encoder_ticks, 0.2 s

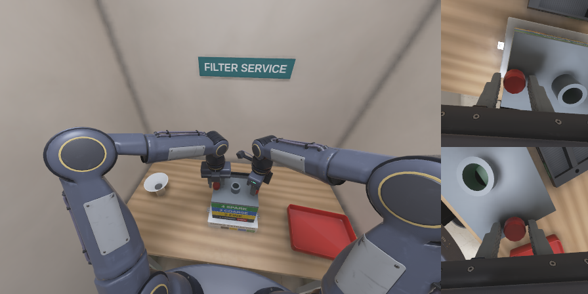R joints -32 26 -10 100 -16 63 147, 425 -87 1013, 0 0 -100, 90 -43 0, 39. L joints -4 29 29 100 -34 69 -125, 423 75 1012, 0 0 -100, 12 -99 0, 39. Torso joints 516. Base. Camera 57 11 1539, 75 10 -65, 13 -99 0
1684,2344,1936,3190,1868,2763,3719,39,2002,2383,2383,3186,1666,2835,623,39,516,0,0,2048

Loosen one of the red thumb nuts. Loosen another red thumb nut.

1674,2343,1924,3195,1870,2755,3768,24,2009,2385,2393,3184,1662,2838,575,24,516,0,0,2048
